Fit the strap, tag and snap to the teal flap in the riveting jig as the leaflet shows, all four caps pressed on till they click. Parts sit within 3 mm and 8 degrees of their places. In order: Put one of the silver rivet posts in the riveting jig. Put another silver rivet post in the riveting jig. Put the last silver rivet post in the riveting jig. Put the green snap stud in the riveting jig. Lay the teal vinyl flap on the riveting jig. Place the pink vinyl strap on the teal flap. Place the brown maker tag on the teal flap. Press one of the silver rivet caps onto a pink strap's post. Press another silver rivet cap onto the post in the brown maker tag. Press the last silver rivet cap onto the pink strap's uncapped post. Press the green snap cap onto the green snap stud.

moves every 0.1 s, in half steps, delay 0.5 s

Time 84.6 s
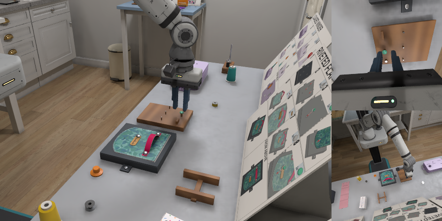C530 R515612445500600500405500532020e442495438

R503510498
R500512500
R500510500
R500506500
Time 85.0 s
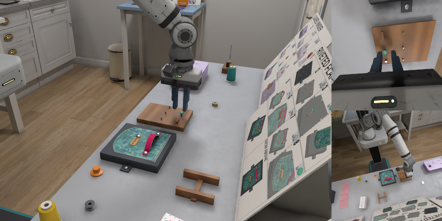C530 R516612445500600500405500532020e443496437

R500502500
hold
R500500500500500500488
R500498500
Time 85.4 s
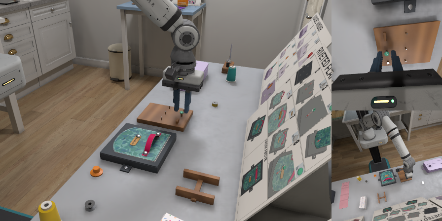C530 R516614444500600500405500532020e443497437

hold
hold
hold
hold
R500502500
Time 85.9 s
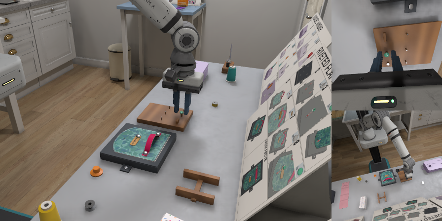C530 R516615444500600500405500532020e444498437

hold
hold
R500502500500500500513
hold
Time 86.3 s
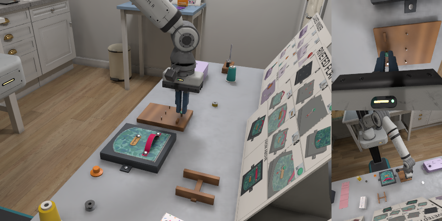C530 R516615444500600500405500532007e444497437

hold
hold
hold
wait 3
R500490500
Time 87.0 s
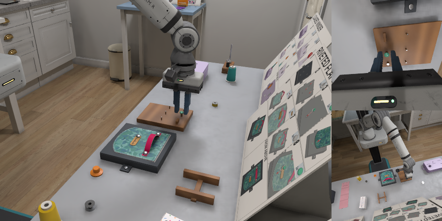C530 R516615444500600500405500532020e444498437

R498482501
R495482503
R490492506
R491498505
hold
R500498500
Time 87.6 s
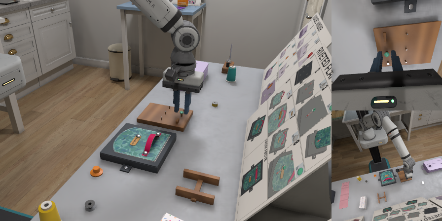C530 R516613444500600500405500532020e443497437

hold
hold
R505498497
R510498494500502500500
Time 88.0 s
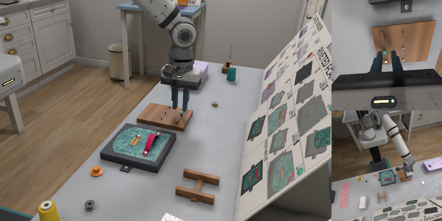C530 R515612445500600500405500532020e442495438

hold
hold
hold
R500506500
R502512499
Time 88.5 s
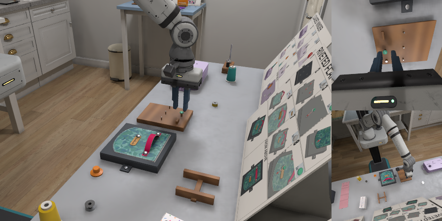C530 R516612445500600500405500533020e443496437

R500516500
R499512498
R497508499
R500502500
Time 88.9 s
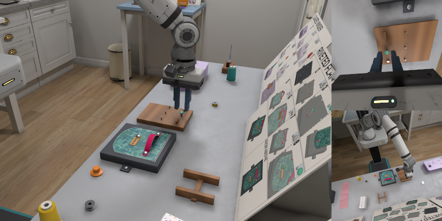C530 R516612444500600500406500533020e443496437

hold
R500498500500500500489
hold
hold
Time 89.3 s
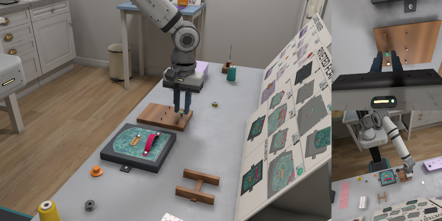C530 R516615444500600500406500533020e444498437

hold
hold
hold
R500502500499500498511
hold
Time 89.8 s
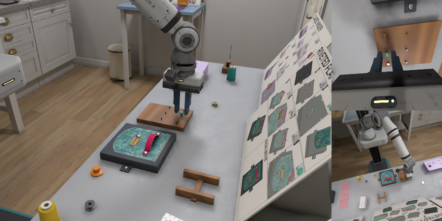C530 R516615444500600500406500533012e444498437

hold
hold
hold
hold
hold
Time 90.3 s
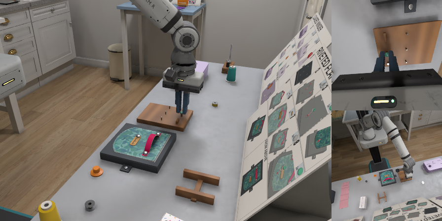C530 R516615444501600500406500533010e443497437

hold
R500486500
R501476502
R501480502
R498494501
hold
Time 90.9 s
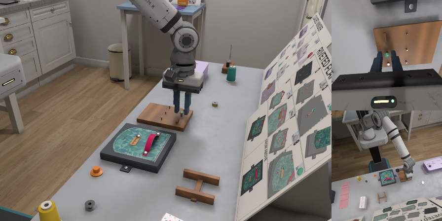C530 R516615444501600500406501533020e444498437

hold
hold
hold
hold
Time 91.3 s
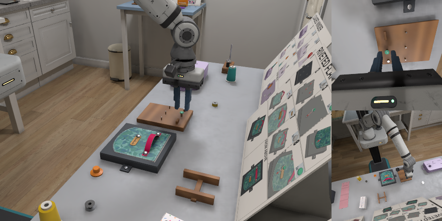C530 R516612444501600500406501533020e443496437

hold
R500506500
R500512500
R500516500
R500512500
R500506500
hold
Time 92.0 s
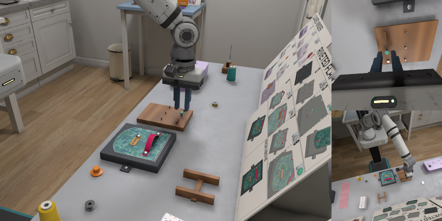C530 R516612444501600500406501533020e443496437

R500500500500500500489
hold
hold
hold
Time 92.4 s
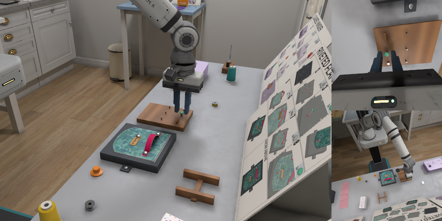C530 R516615444501600500406501533020e444498437

R497500499
hold
hold
R498500501501500502512
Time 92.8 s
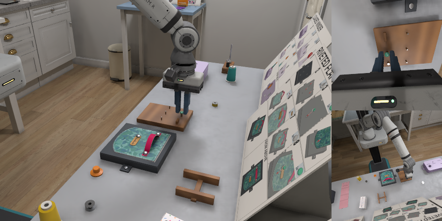C530 R517615444501600500406501533008e444498437

hold
hold
hold
hold
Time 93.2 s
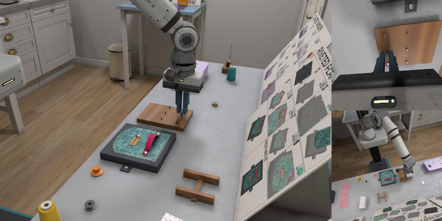C530 R517615444501600500406501533008e444497437

hold
R500488500
R500478500
R499480498
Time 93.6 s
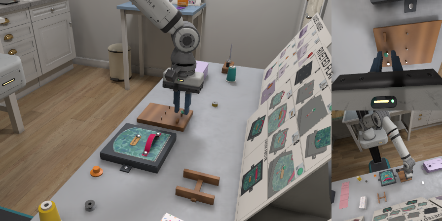C530 R516615444500600500406500533020e444498437

R497492499
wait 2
R500500500
R502500499
hold
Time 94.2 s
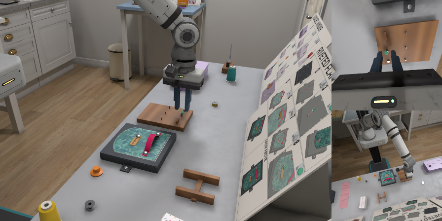C530 R516612444500600500406500533020e443496437

hold
hold
R498504504
R496510505
R496510505
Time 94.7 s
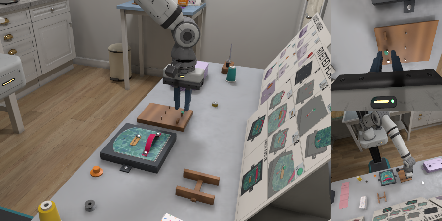C530 R517612444500600500406500533020e443496437

R495506503
R495502503
R495500503
R494500501
R494500501
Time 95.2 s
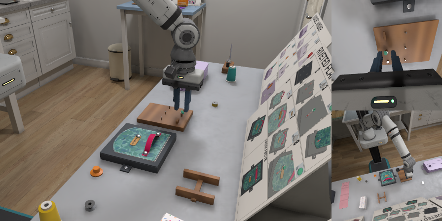C530 R516613445500600500406500533020e443497437

R492500502
R495500503
R494500501
R494500501
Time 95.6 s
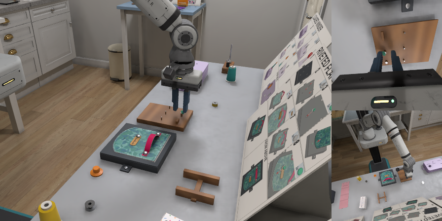C530 R515614445500600500406500533020e443496438

R494500501
R497502502
hold
R498500501
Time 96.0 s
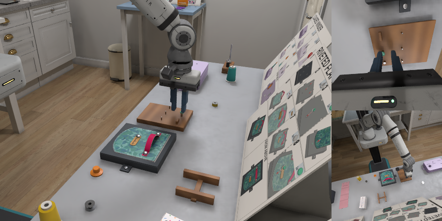C530 R514614446500600500406500533020e442495438

hold
hold
hold
R502502499
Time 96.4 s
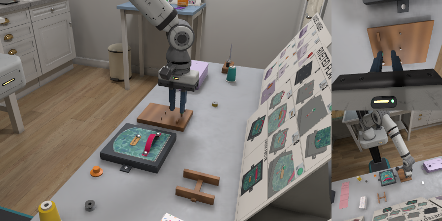C530 R513614446500600500406500533020e442495438

R500506500
hold
hold
hold
R500498500
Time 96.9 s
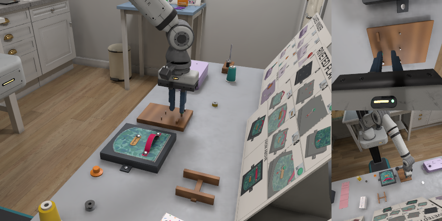C530 R513614446500600500406500533020e442495438

R502492499
R512488493
R523490487
R519496489
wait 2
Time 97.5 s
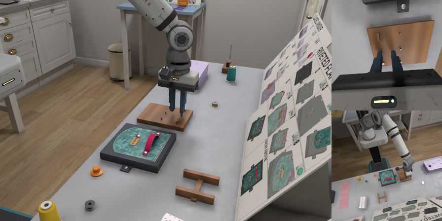C530 R513614446500600500406500533020e442495438

R498498501
hold
R500502500
R498506501
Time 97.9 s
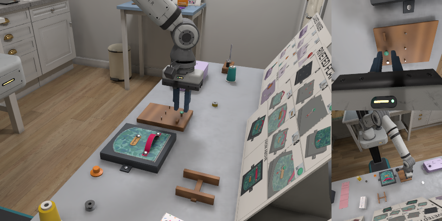C530 R516613444500600500406500533020e443497437

R498512501
R498512501
R498510501
hold
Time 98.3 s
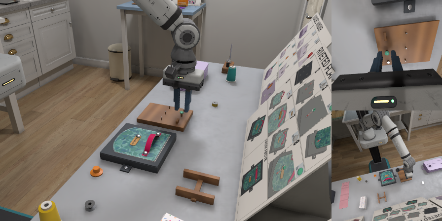C530 R516613444500600500406500533020e443497437

hold
hold
R500498500500500500489
hold
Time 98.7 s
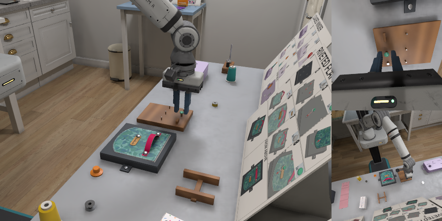C530 R516615444500600500406500533020e444498437

hold
R500500500
hold
R500500500
R500500500500500500497
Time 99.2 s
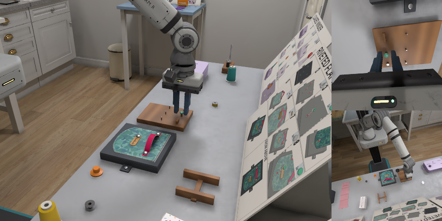C530 R516615444500600500406500533016e444498437

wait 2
R500484500500500500495
R496466498
R477454481
R453458462
R432474442500498500500
R418490430
